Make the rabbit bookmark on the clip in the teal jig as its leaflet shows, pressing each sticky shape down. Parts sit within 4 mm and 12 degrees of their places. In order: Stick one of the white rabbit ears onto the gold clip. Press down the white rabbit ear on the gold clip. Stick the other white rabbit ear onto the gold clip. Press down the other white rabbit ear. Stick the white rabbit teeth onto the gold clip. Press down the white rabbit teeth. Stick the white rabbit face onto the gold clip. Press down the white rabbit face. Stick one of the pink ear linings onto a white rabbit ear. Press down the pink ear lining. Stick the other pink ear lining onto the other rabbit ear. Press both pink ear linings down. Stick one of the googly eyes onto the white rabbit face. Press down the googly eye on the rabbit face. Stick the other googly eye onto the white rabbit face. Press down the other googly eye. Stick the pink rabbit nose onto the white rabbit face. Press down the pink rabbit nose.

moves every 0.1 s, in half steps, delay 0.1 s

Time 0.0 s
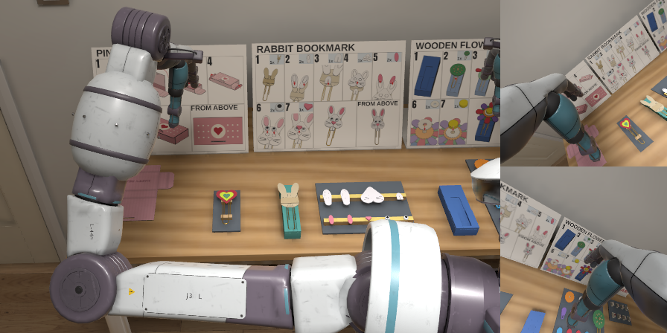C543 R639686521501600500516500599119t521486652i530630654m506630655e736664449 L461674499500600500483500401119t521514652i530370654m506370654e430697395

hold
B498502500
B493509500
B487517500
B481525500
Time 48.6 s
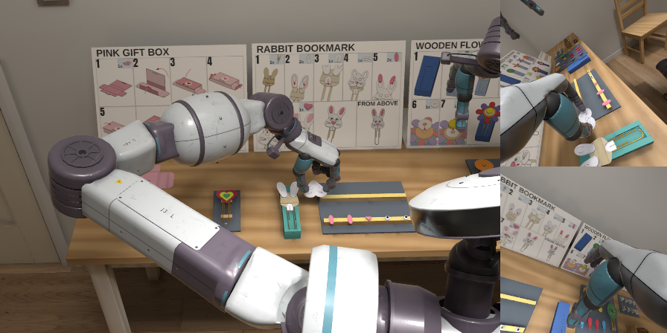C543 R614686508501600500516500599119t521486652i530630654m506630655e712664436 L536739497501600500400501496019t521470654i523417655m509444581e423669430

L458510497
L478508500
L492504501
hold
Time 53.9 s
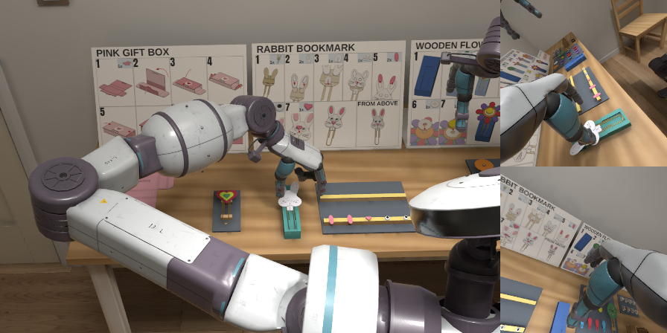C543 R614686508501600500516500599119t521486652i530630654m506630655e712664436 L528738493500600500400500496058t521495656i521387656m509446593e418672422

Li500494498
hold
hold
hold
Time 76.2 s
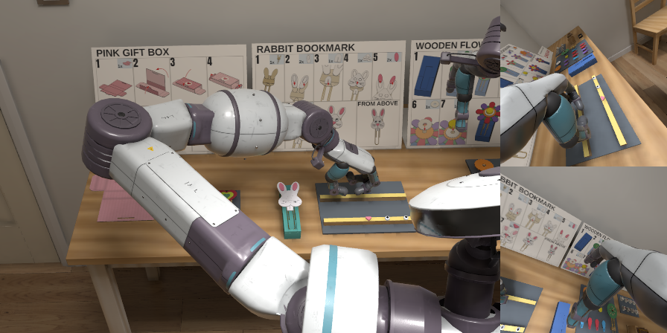C543 R614686508501600500516500599119t521486652i530630654m506630655e712664436 L562745496499600500401499486005t524461633i526423636m509446593e437659447

L606510463499482498500e586442557
L600514464500484500500e592444555
L590516467502484499500e590456549
L572514474501486497500e571478539
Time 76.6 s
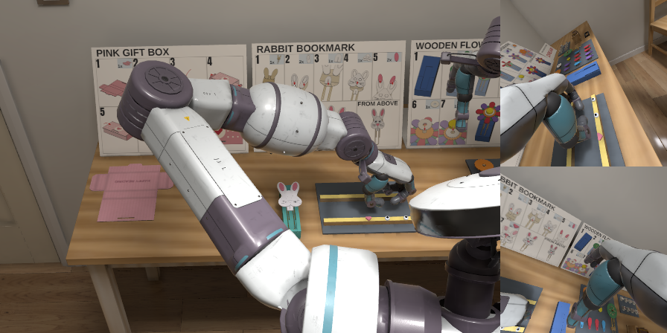C543 R614686508501600500516500599119t521486652i530630654m506630655e712664436 L583748489499600499403499474005t524461633i526423636m509446593e455647459

L550514481501488497500e538512531
L526510490501492497500
hold
hold
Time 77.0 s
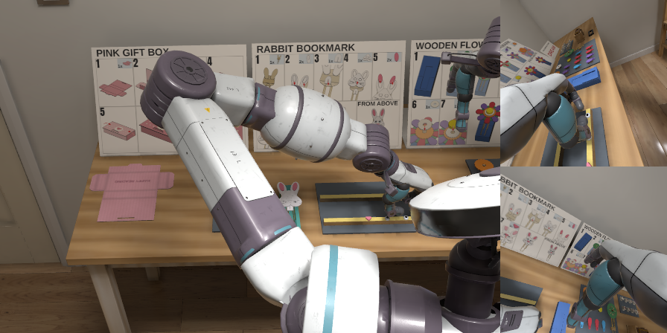C543 R614686508501600500516500599119t521486652i530630654m506630655e712664436 L592750485500600500406500467005t524460633i526423636m509446593e465646465

hold
hold
L501508497
L502514493
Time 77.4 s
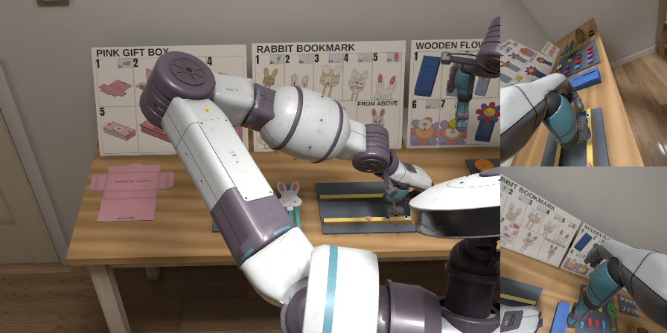C543 R614686508501600500516500599119t521486652i530630654m506630655e712664436 L592750485500600500406500467005t524460633i526423636m509446593e464646465

L503520490
L502518493
L501514497
L500510500
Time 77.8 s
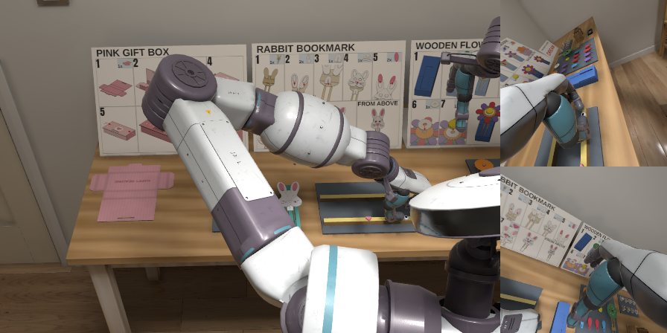C543 R614686508501600500516500599119t521486652i530630654m506630655e712664436 L593754484500600500406500467005t524460633i526423636m509446593e465649467

hold
hold
Lt500498500i500501500
Lt500495500i500504500
hold
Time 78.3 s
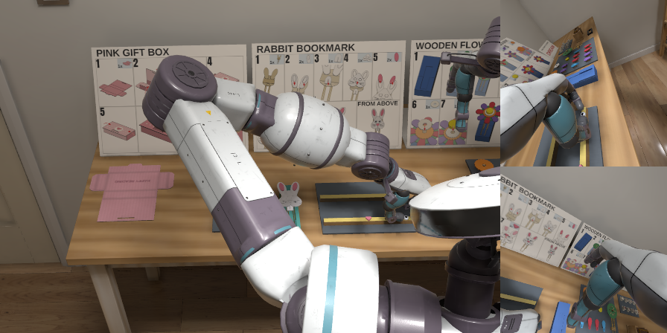C543 R614686508501600500516500599119t521486652i530630654m506630655e712664436 L593754484500600500406501467004t524460633i527424635m509446593e465649467

Lt500496500i500504501
Lt500497500i500504501
Lt500497500i500504501
Lt500501500i500500501
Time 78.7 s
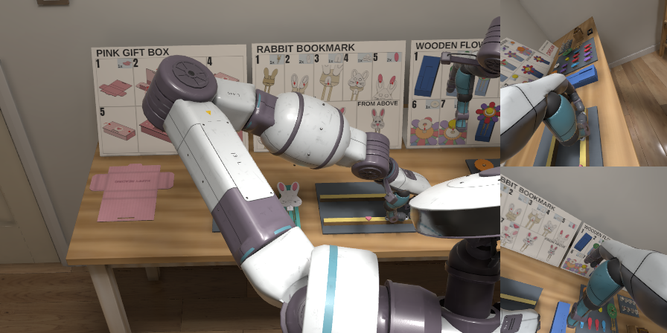C543 R614686508501600500516500599119t521486652i530630654m506630655e712664436 L593754484500600500406501467000t524455634i527429635m509446593e465649467

Lt501498498i501502498m500500499
Lt501496497i501504497m500501496
Lt501494497i501506497
Lm500500496
Lm500500496
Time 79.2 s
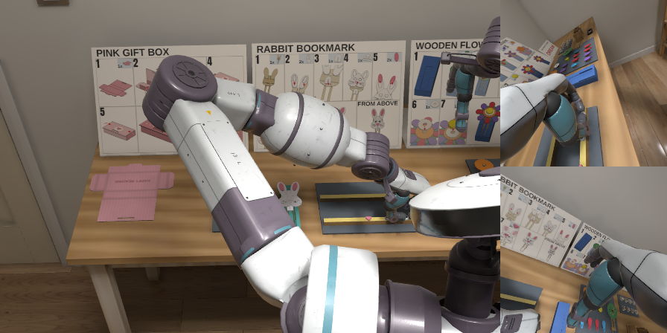C543 R614686508501600500516500599119t521486652i530630654m506630655e712664436 L593754484500600500406500467000t524455633i527429635m509447590e465649467

Lm500500496
Lm500500496
Lm500500496
hold
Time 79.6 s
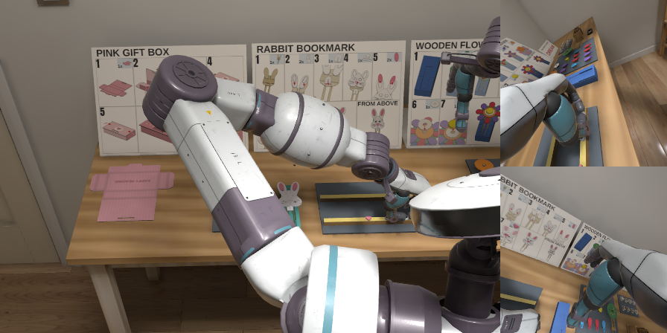C543 R614686508501600500516500599119t521486652i530630654m506630655e712664436 L593754484500600500406500467000t524455633i527429635m509446585e465649467

L499502498m500500496
L499500498
L499496498
L500494500m500498499
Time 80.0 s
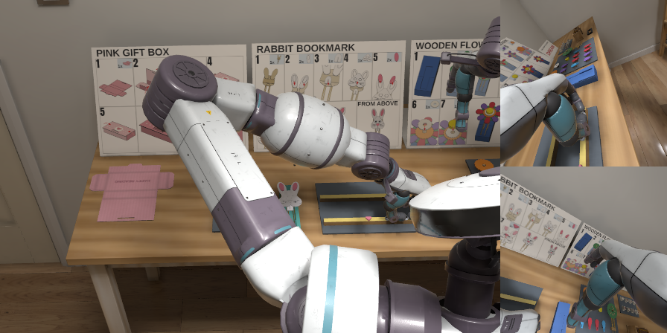C543 R614686508501600500516500599119t521486652i530630654m506630655e712664436 L593754484500600500406500467000t524455633i527429635m509446580e465649467

L500488500
L498484501
L484474504
L467468509500498500500
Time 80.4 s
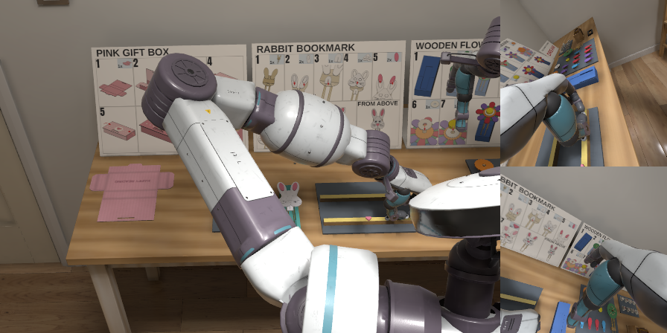C543 R614686508501600500516500599119t521486652i530630654m506630655e712664436 L593752484500600500406500467000t524455633i527429635m509444579e465647466

L435468514e441488452
L409474520e416504438
L392480525498498501500e404520428
L388488526e405530425
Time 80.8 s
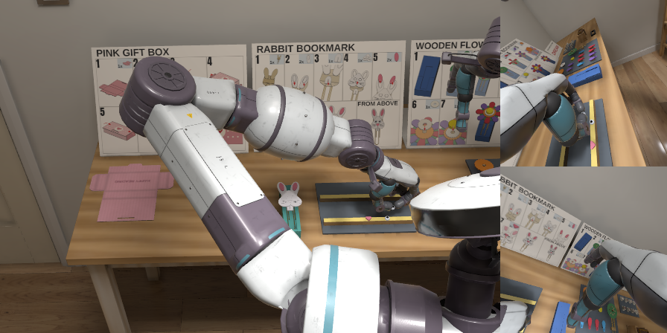C543 R615686508500600500516500599119t521486652i530630654m506630655e712664436 L581746487500600500406501466000t524455633i527429635m509444579e453645457

L387494529499498503500e407544425
L387496529501498502500e411546421
L386500527e420554421
L386502527498498501500
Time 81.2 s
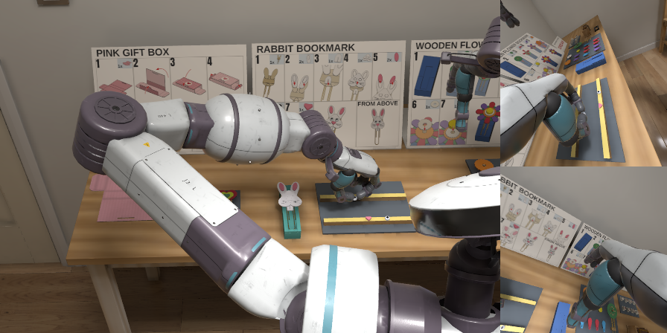C543 R614686508501600500516500599119t521486652i530630654m506630655e712664436 L558744492500600500406500465000t524455633i527429635m509444579e434653441

L389504528499496503500
L398508524
L418510521
L441510514
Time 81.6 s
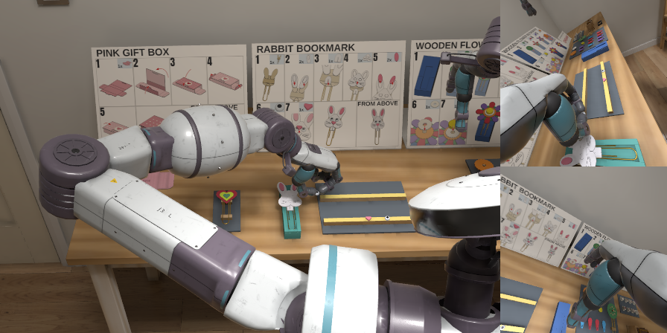C543 R614686508501600500516500599119t521486652i530630654m506630655e712664436 L536745497500600500407500463000t524455633i527429635m509444579e421664426

L466508511
L485506506
hold
hold
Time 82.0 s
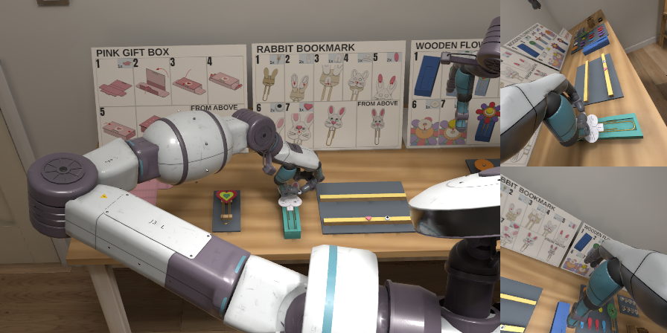C543 R614686508501600500516500599119t521486652i530630654m506630655e712664436 L527746499500600500407500463000t524455633i527429635m509444579e418668421

hold
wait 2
L492506501
L484514504500498500500
L482520505
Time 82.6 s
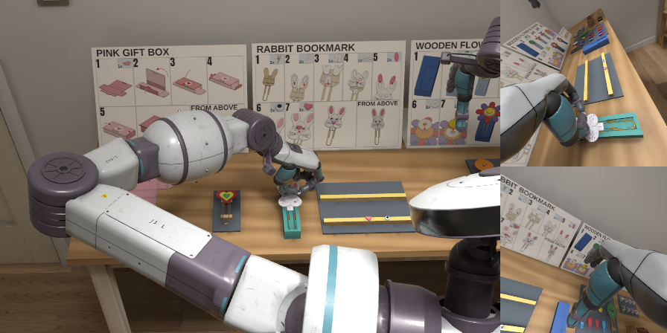C543 R614686508501600500516500599119t521486652i530630654m506630655e712664436 L527747499499600500407499463000t524455633i527429635m509444579e418668421

L486520503
L492518501
L498514501t501495498i501505498
Lt500498499i500502499
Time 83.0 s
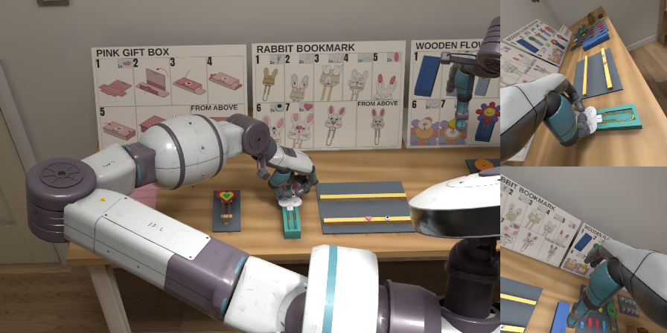C543 R614686508501600500516500599119t521486652i530630654m506630655e712664436 L524750500500600500407499462000t524455633i527429635m509444579e417670420

Lt500501500i500499500
hold
Lt500501500i500498500
Lt500502500
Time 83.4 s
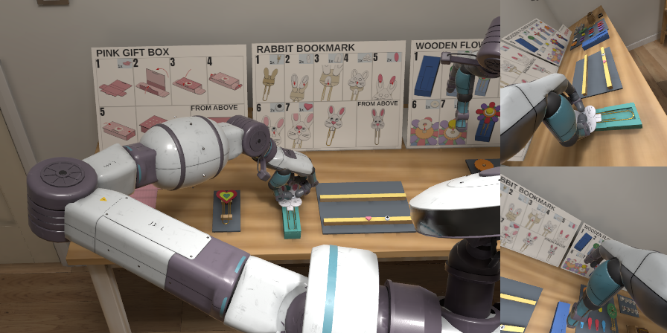C543 R614686508501600500516500599119t521486652i530630654m506630655e712664436 L524751500499600500407499462000t524456633i527429635m509444579e417670420

Lt500503500i499497500
Li499497500
Li499497500
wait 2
L500492500
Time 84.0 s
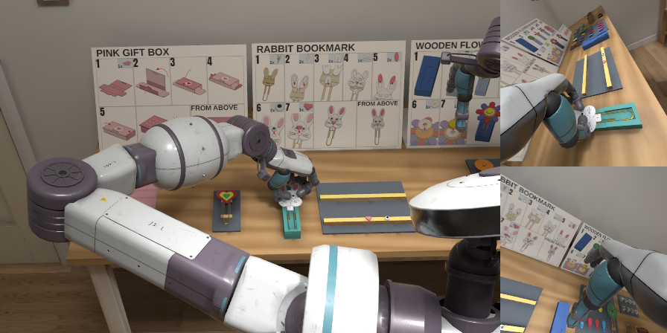C543 R614686508501600500516500599119t521486652i530630654m506630655e712664436 L524751500499600500407499462004t524459633i527425635m509444579e417670420

L497484499i500499501
L490484495m500501504
L481492495i500501500m500501508
L481500495i500501500m500502509
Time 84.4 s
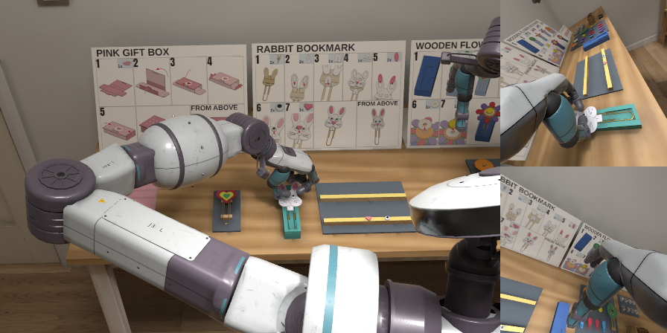C543 R615686508501600500516500599119t521486652i530630654m506630655e712664436 L523749500499600500407499462004t524459633i527424636m509445580e416670419

L486506497m500500507
L495510498m500500505
L498512501m500499504
hold
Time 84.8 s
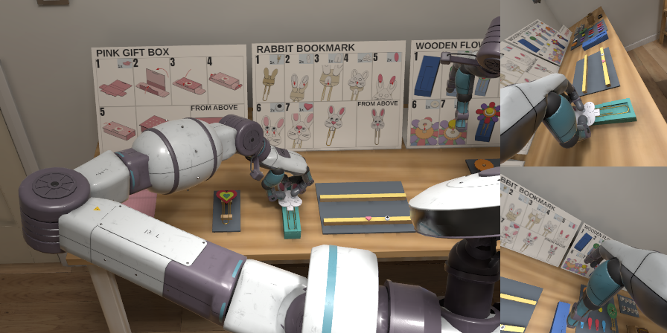C543 R614686508501600500516500599119t521486652i530630654m506630655e712664436 L520750499500600500407500462003t524459633i526425635m509446590e415672416

hold
Li500499501
hold
L500504500
hold
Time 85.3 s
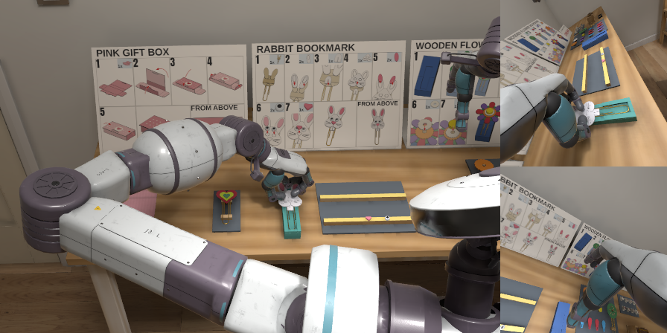C543 R614686508501600500516500599119t521486652i530630654m506630655e712664436 L521750499500600500407500462003t524459633i527425635m509445593e415672416

Li499499501
hold
L502502499500500500500i499498501
L512490498500496500500
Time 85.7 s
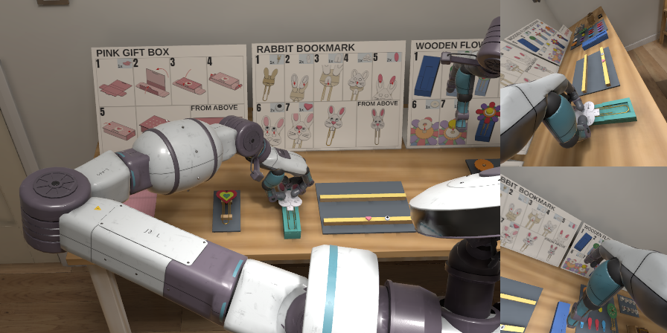C543 R614686508501600500516500599119t521486652i530630654m506630655e712664436 L521750499500600500407500462003t524459633i527425635m509445593e415672416

L526478494500492500500i499497502
L555472487500490500500i499499501
L580476480500488500500i500501500e527464543
L600482476500486500500i500501499e538456558
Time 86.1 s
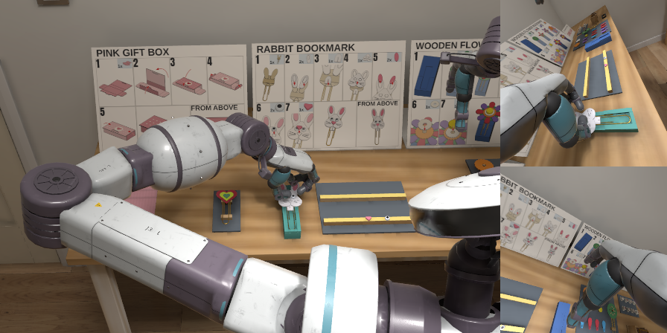C543 R614686508501600500516500599119t521486652i530630654m506630655e712664436 L526747497500600500409500458005t524459633i526423636m509445593e416669418

L606490474500484500500
L608498473500484500500
L610502473502484499500
L610508473501486497500e573458583
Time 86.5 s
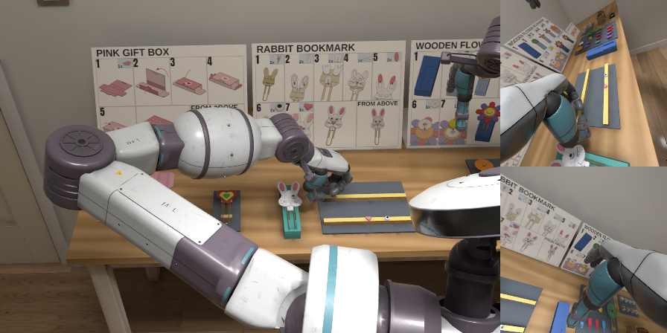C543 R614686508501600500516500599119t521486652i530630654m506630655e712664436 L547745493499600499414499448004t524459633i526424636m509445593e426658432

L608510473501486497500e577474584
L600516476499486498500e579488583
L592518477500484500500e575496578
L571518483502486499500
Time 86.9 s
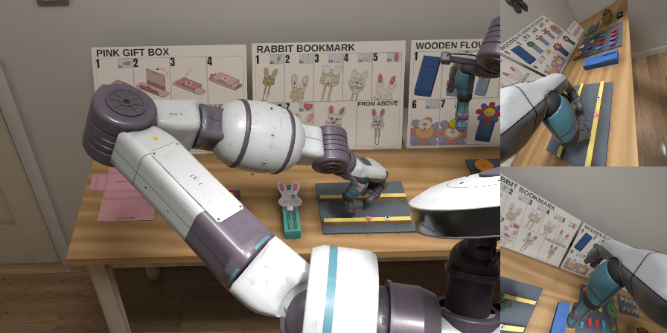C543 R614686508501600500516500599119t521486652i530630654m506630655e712664436 L568747487499600499420499440004t524459633i526424636m509445593e442651449

L549518488502490499500
L524510495501494497500
L507504497
hold
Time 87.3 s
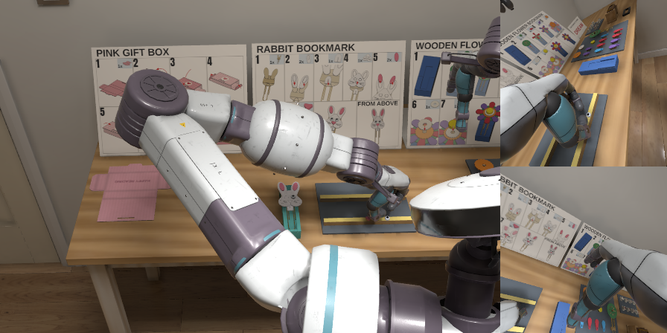C543 R615686508501600500516500599119t521486652i530630654m506630655e712664436 L580750485499600500425499434004t524459633i526424636m509445593e453652459

hold
hold
L503508497
L506514493
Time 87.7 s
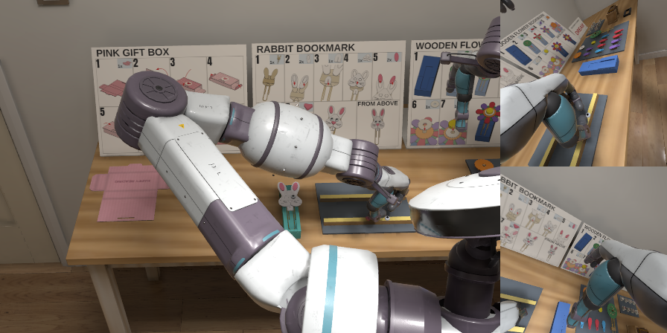C543 R614686508501600500516500599119t521486652i530630654m506630655e712664436 L580750485500600500425500434004t524459633i526424636m509445593e452652459

L506520493
L504518494
L501516497
L499510498
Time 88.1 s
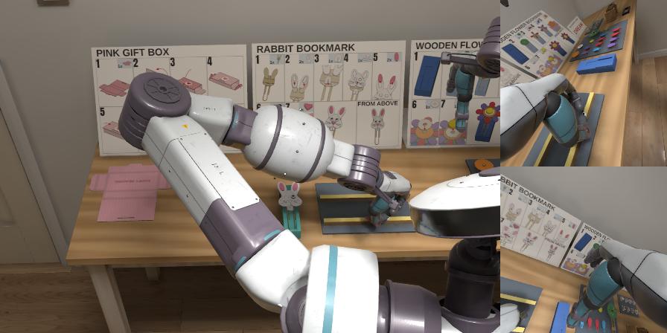C543 R614686508501600500516500599119t521486652i530630654m506630655e712664436 L581753483500600500425500434004t524459633i526424636m509445593e454655461

L500506500
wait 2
Lt500499500i500501501
Lt500496500i500504501
hold
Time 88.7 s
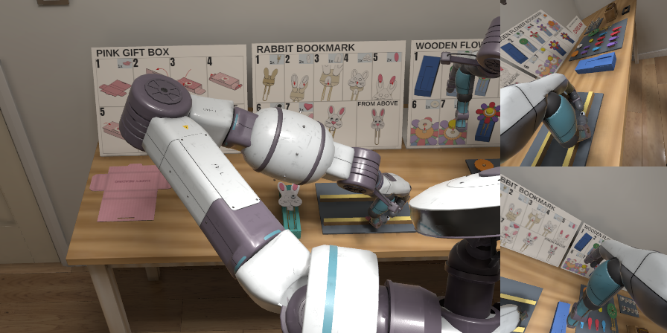C543 R614686508501600500516500599119t521486652i530630654m506630655e712664436 L581754483500600500425500434004t524459633i527424635m509445593e454655461

Lt500496500i500504501
Lt500497500i500504500
Lt500497500i500499500
Lt500500499i500501500
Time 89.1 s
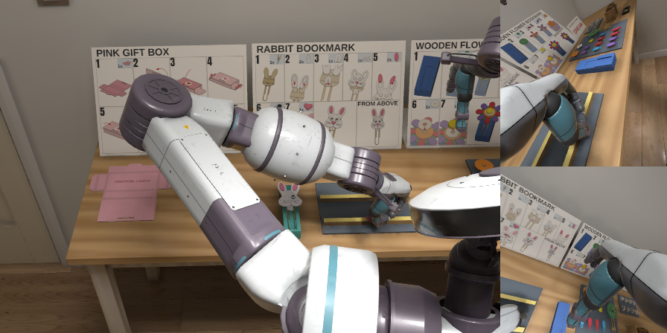C543 R614686508501600500516500599119t521486652i530630654m506630655e712664436 L581754484500600500425500434000t524455633i527428635m509445593e454655461

Lt501498498i501503499m500500498
Lt501496497i501506498m500501496
Lt501495497i501507497
Lt501494497m500500496
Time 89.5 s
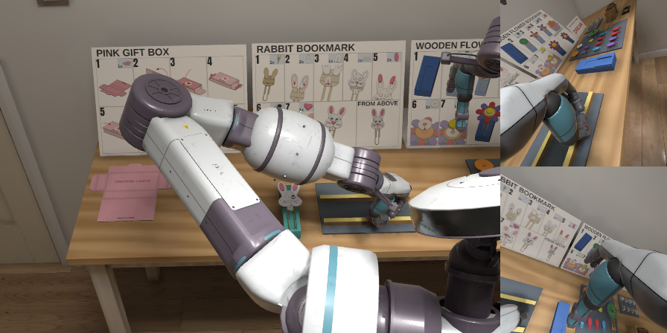C543 R614686508501600500516500599119t521486652i530630654m506630655e712664436 L581754484500600500425500434000t524455633i527428635m509445591e454655461

Lm500500496
Lm500500496
Lm500500496
hold
